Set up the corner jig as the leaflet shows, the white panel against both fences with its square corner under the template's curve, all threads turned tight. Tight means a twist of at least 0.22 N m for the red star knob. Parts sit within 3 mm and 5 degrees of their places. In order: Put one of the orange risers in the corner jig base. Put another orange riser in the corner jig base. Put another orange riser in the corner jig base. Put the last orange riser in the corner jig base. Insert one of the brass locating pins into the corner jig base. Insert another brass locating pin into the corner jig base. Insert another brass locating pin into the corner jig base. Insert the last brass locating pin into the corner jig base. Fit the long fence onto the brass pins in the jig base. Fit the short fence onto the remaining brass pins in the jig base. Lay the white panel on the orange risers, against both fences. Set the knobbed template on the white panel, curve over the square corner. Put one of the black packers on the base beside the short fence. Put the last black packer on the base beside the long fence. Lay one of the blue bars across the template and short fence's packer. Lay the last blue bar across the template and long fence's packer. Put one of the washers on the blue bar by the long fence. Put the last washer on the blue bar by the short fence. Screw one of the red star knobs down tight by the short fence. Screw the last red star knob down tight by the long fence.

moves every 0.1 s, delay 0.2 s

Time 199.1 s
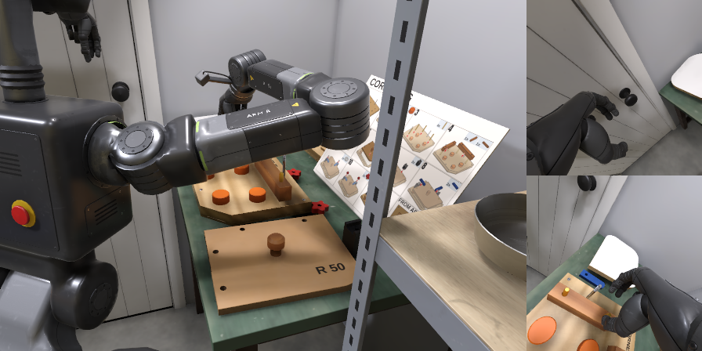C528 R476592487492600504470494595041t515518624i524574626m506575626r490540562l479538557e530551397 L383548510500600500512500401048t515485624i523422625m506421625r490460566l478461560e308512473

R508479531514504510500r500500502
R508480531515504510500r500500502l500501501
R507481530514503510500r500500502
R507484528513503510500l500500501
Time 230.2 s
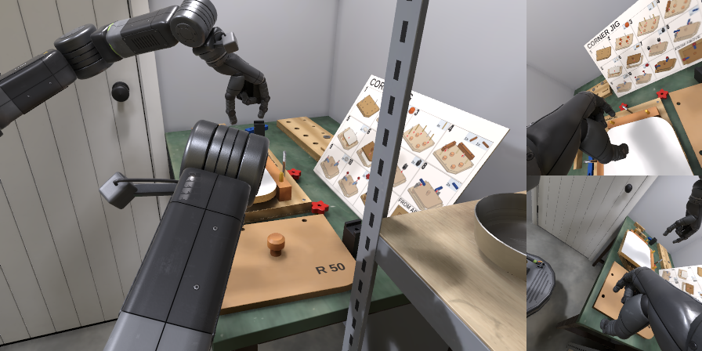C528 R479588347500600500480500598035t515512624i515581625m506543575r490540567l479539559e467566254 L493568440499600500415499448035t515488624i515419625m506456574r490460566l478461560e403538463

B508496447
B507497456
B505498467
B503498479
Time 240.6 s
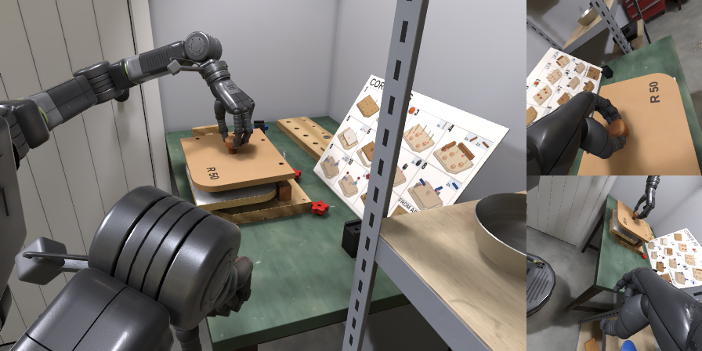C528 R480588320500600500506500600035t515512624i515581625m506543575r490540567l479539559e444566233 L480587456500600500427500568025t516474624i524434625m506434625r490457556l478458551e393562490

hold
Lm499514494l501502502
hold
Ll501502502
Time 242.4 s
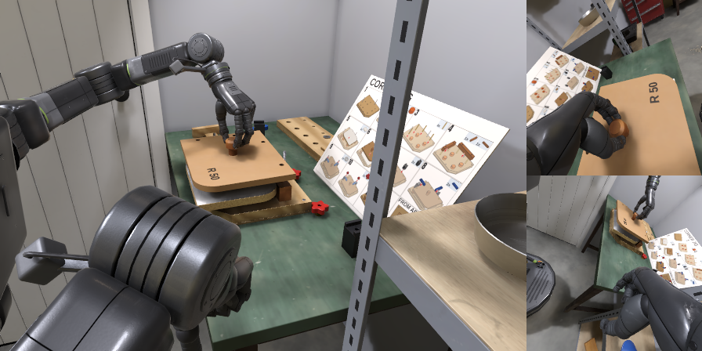C528 R480588320500600500506500600035t515512624i515581625m506543575r490540567l479539559e444566233 L481588456498600497427501569025t516474624i524434625m506434625r490457556l479462554e393563489

hold
hold
L498497499499500501500
L498499499
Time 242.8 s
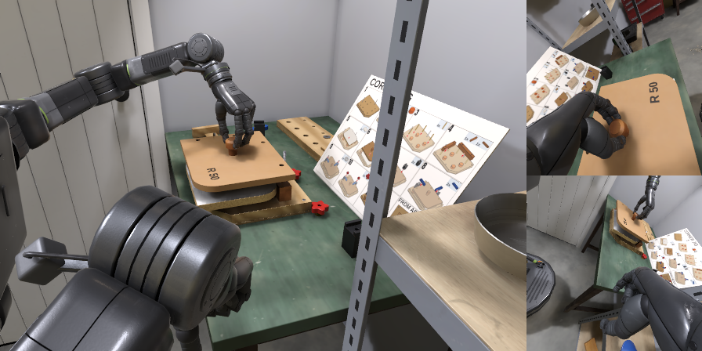C528 R480588320500600500506500600035t515512624i515581625m506543575r490540567l479539559e444566233 L481588456498600497427501568025t516474624i524434625m506434625r490457556l479462554e393563489

L499502500
L499503500
L499503500
L499502499
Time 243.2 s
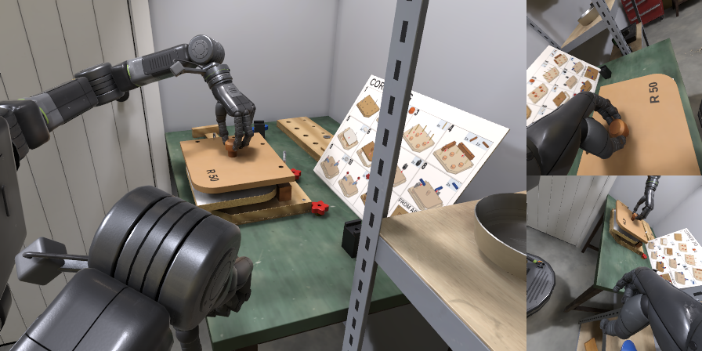C528 R480588320500600500506500600035t515512624i515581625m506543575r490540567l479539559e444566233 L480590456497600496427501568025t516474624i524434625m506434625r490457556l479462554e393563489

L499502499
L499502499
L499502500
L499502500
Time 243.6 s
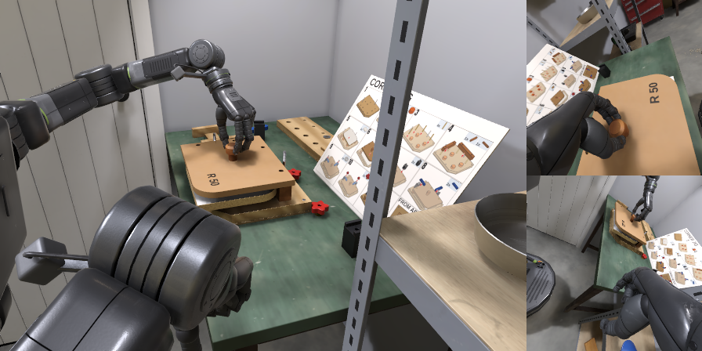C528 R480588320500600500506500600035t515512624i515581625m506543575r490540567l479539559e444566233 L480592456497600496427501569025t516474624i524434625m506434625r490457556l479462554e393564490

L499502500
L499503499
L499502499
L498500499
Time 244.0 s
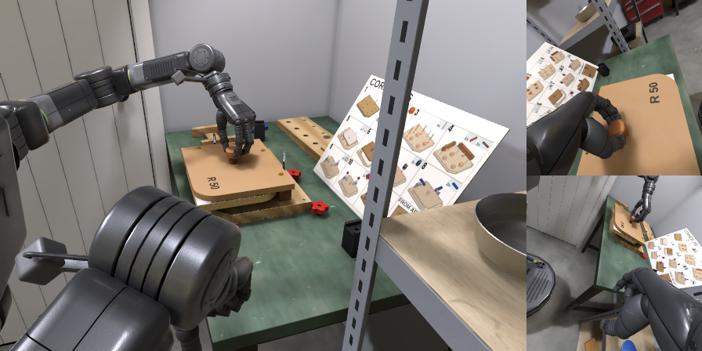C528 R480588320500600500506500600035t515512624i515581625m506543575r490540567l479539559e444566233 L480594456497600496427501568025t516474624i524434625m506434625r490457556l479462554e393565490

hold
L499497500500500500500
hold
hold
hold
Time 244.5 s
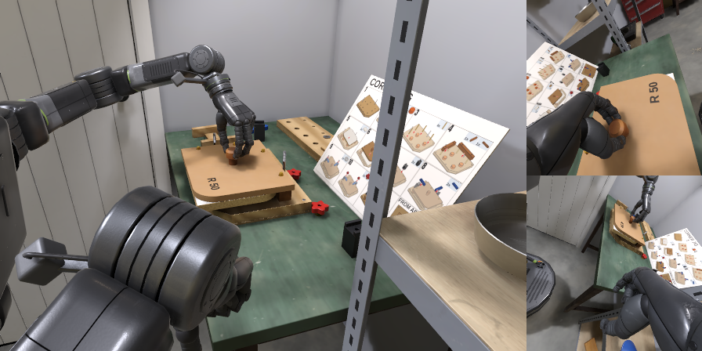C528 R480588320500600500506500600035t515512624i515581625m506543575r490540567l479539559e444566233 L480595456497600496427501568025t516474624i524434625m505434625r490457556l479462554e392565490

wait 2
Lt504469489i498516495
L499499499t502485496i499508498m500506498
L499498499t500501500i499500500m500500501
Li500499500m500499500
Lt500501500i500498500m500499500
Lt500501500i500498500m500498500
L498496500t500502500i500497500m500497500
L499485501500499500500t500508500i500492500m500491500r500500503l500500502
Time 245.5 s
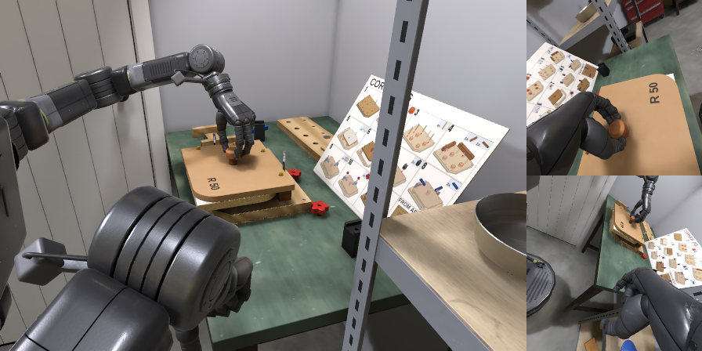C528 R480588320500600500506500600035t515512624i515581625m506543575r490540567l479539559e444566233 L480594456498600496427501568030t515477625i524432626m505432625r490457556l479462554e392565490

L499475504500497500500t500512500i500487500m500486500r500502506l500500503
L501478511499492499500t500513500i500487500m501486500r500504505
L502487519499486499500r500502505
L502495524498482499500t500504500r500502503l500500501
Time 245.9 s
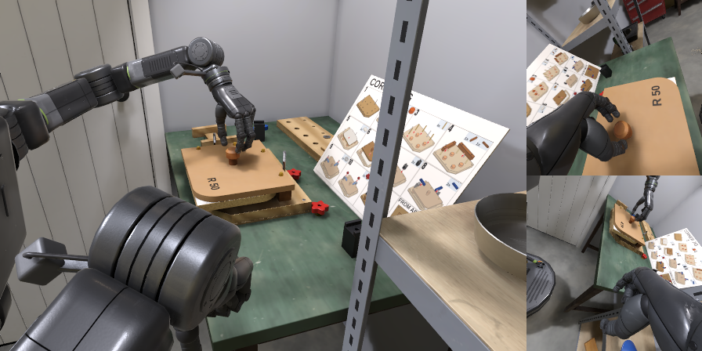C528 R480588320500600500506500600035t515512624i515581625m506543575r490540567l479539559e444566233 L480589457498600496426501567046t515484625i524423626m505423625r490457559l479462556e393563490

L502500525498481499500r500500502
L503502525498481499500r500500502l500499501
L503502524498481499500
L503502524498482499500r500500502l500499501
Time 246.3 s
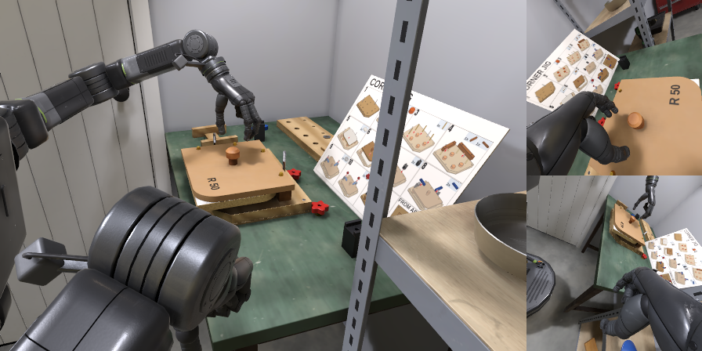C528 R480588320500600500506500600035t515512624i515581625m506543575r490540567l479539559e444566233 L482586466500600493412504547062t515492625i524415626m506415625r490460564l479462558e389563491

L502502524498482499500
L502502524499481499500e491497501
L503501525499481499500
L503501525498481499500
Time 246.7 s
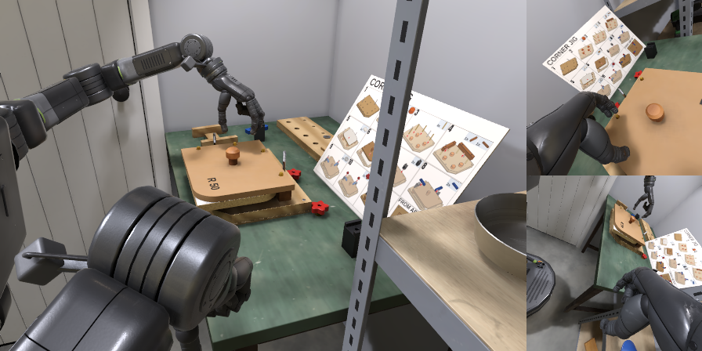C528 R480588320500600500506500600035t515512624i515581625m506543575r490540567l479539559e444566233 L484588476504599490402506521062t515492625i524415626m506415625r490460566l478461559e385564491

L503503525498481499500
L503502524498481499500
L502502524499481499500
L502502524499481499500
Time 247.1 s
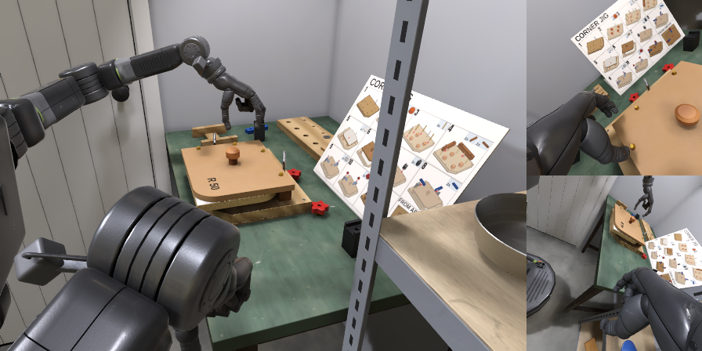C528 R480588320500600500506500600035t515512624i515581625m506543575r490540567l479539559e444565233 L486589488508599488401507492062t515492625i524415626m506415625r490460566l478461559e383563492

L503501524498481499500
L503501524498481499500
L503502524499482499500
L503502524499481499500
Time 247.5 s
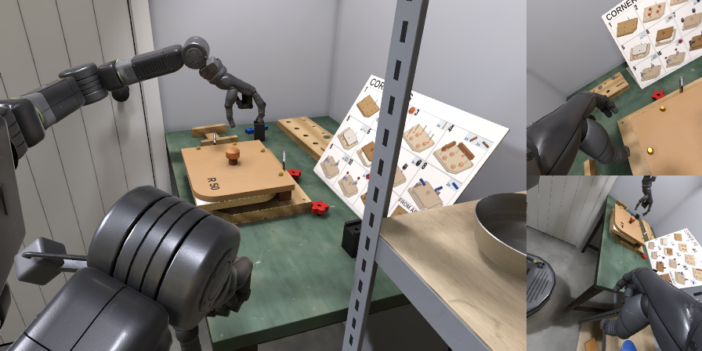C528 R480588320500600500506500600035t515512624i515581625m506543575r490540567l479539559e444565233 L488590498512599488407507464062t515492625i524415626m506415625r490460566l478461559e383564492

L503501524498481499500
L503501524498481499500e509496499
L503502524499481499500e508496498
L503501523499482499500
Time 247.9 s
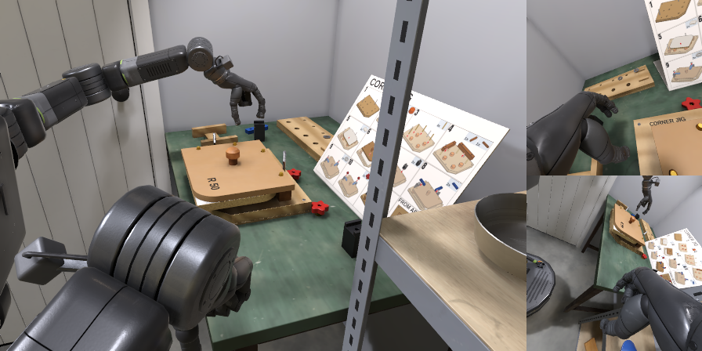C528 R480588320500600500506500600035t515512624i515581625m506543575r490540567l479539559e444565233 L489591509517598489421507440062t515492625i524415626m506415625r490460566l478461559e385564491

L503501523498482499500
L502503524498481499500
L503502524499481499500
L503502524499481499500
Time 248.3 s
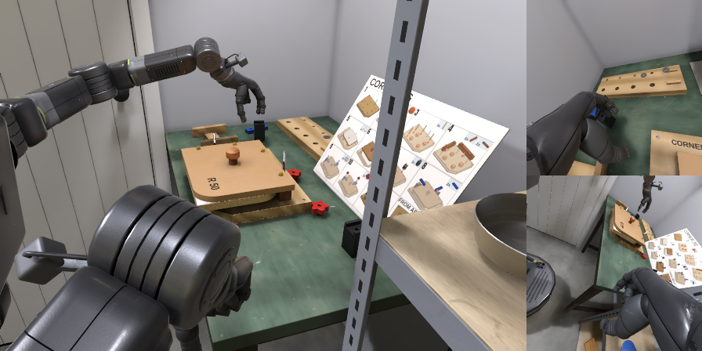C528 R480588320500600500506500600035t515512624i515581625m506543575r490540567l479539559e444565233 L491593520521597492440506420062t515492625i524415626m506415625r490460566l478461559e390562490

L503502524498481500500
L503501523498481500500
L503501523499481499500
L503501523499481499500
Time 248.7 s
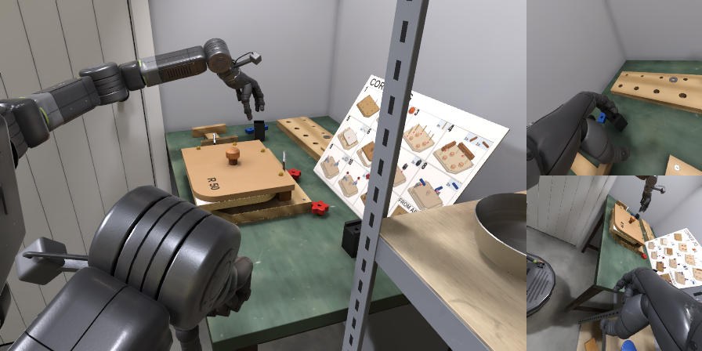C528 R480588320500600500506500600035t515512624i515581625m506543575r490540567l479539559e444565233 L493594531523597495466503406062t515492625i524415626m506415625r490460566l478461559e398562488

L502503522499482499500
L502508519499484499500
L502514516499487499500
L501516509500493500500
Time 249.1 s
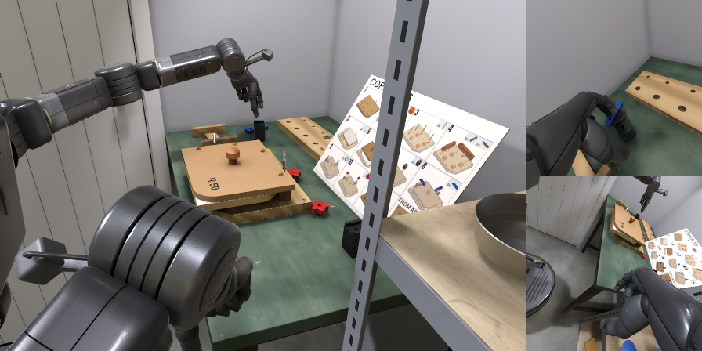C528 R480588320500600500506500600035t515512624i515581625m506543575r490540567l479539559e444565233 L495595541526597499493501400062t515492625i524415626m506415625r490460566l478461559e409561483

L500516503
L499510500
hold
hold
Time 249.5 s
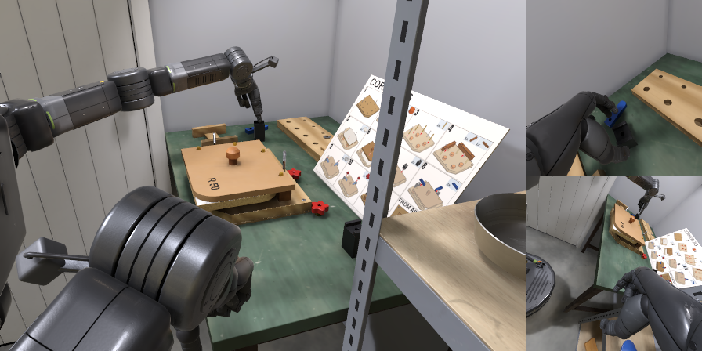C528 R480588320500600500506500600035t515512624i515581625m506543575r490540567l479539559e444565233 L496603545526597501505500400062t515492625i524415626m506415625r490460566l478461559e417563479

hold
Re503506501 L499506498t500496500i500504500m500505500e496508504
L499514496500501500500
L499517497t500496500i500504500m500505500
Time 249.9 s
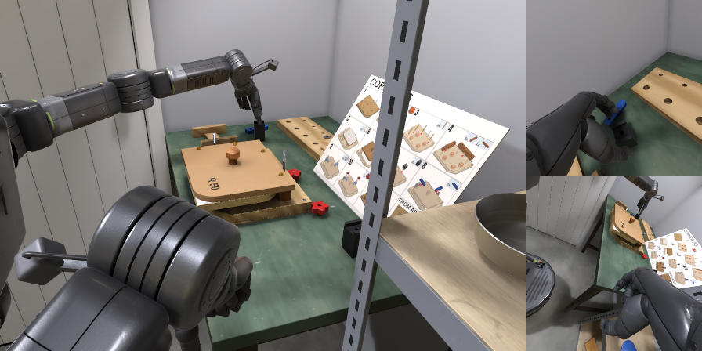C528 R480588320500600500506500600035t515512624i515581625m506543575r490540567l479539559e444565233 L496604545526597501505500400062t515492625i524415626m506415625r490460566l478461559e416564479

L499512499500501499500t500496500i500505500m500505500
L498508499t500496500i500505500m500505500
Lt500496500i500506500m500505500
Lt500496500i500506500m500505500
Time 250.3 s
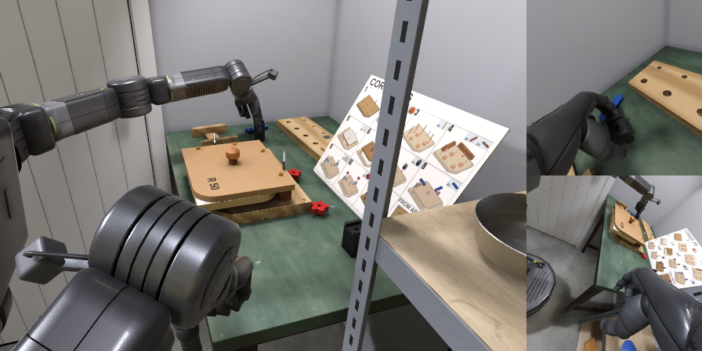C528 R480588320500600500506500600035t515512624i515581625m506543575r490540567l479539559e445566233 L496611545526597501504500400050t515487625i524421626m506422625r490460566l478461559e414568481

Lt500496500i500506500m500505500
Lt500495500i500507500m500505500
Lt500495500i500507500m500505500
Lt499500500i500502500m500505500
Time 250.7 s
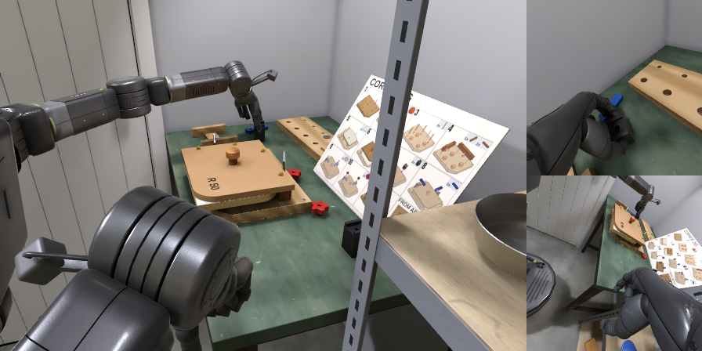C528 R480588320500600500506500600035t515512624i515581625m506543575r490540567l479539559e445566233 L496611545526597501504500400039t515482625i524428626m506428625r490460566l478461559e414569481

Lt500490498i499506498m500504498r500500499
Lt501479495i498510497m500507497r500500497l501499498
Lt503471492i498513496m499510496
Lt503473493r500500497l501499497
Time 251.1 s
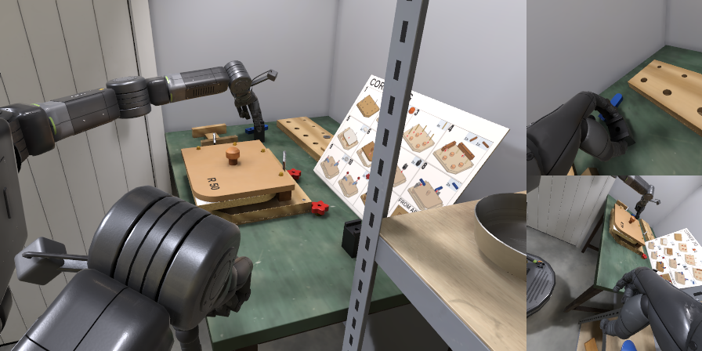C528 R480588320500600500506500600035t515512624i515581625m506543575r490540567l479539559e445566233 L496611544526597501504500400036t515482625i524431626m506431625r490460566l478461559e414569481

Lt503473493i498515496m499512496r500500497
Lr500500497l500500498
Lr500500497l500500498
hold
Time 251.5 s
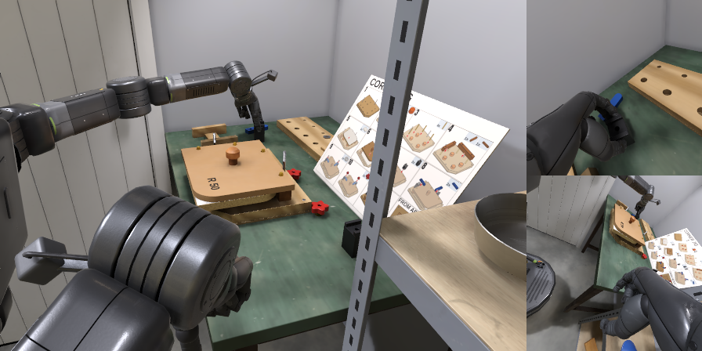C528 R480588320500600500506500600035t515512624i515581625m506543575r490540567l479539559e445566233 L496611544526597501504500400034t515480624i523431626m506431625r490460562l479460556e414569481

L499497500r500499497l500499498
L498489499500501500500
L497479496500502500500
L494475489500507500500r500499498l500499498
L489477482500512500500
